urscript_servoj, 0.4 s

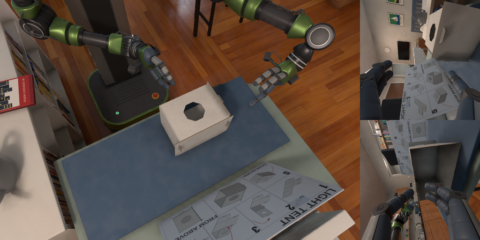R joints -51 -9 94 -136 -53 -52, 508 75 139, 97 21 -15, -16 0 -99, 22, tips 0 -21 146, 12 18 146, -12 18 147. L joints 23 48 45 42 -101 -98, 715 264 207, 16 -98 -14, -2 14 -99, 112, tips 0 66 145, 12 -64 147, -12 -63 147. Torso joints 606. Base. Camera 928 -118 826, -36 21 -91, 48 88 1
servoj([-0.8949, -0.1511, 1.6342, -2.3749, -0.9244, -0.9041]) # right
rq_move(210) # right
set_thumb([0.000, -0.021, 0.146]) # right
set_index([0.012, 0.018, 0.146]) # right
set_middle([-0.012, 0.018, 0.147]) # right
servoj([0.3969, 0.8452, 0.7848, 0.7252, -1.7709, -1.7114]) # left
rq_move(29) # left
set_thumb([0.000, 0.066, 0.145]) # left
set_index([0.012, -0.064, 0.147]) # left
set_middle([-0.012, -0.063, 0.147]) # left
set_torso([0.606])
set_base([0.000, 0.000, 0.0000])

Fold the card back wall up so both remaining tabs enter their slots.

servoj([-0.9007, -0.1551, 1.6368, -2.3742, -0.9316, -0.9072]) # right
set_thumb([0.000, 0.065, 0.145]) # left
set_base([0.000, 0.000, -0.0002])
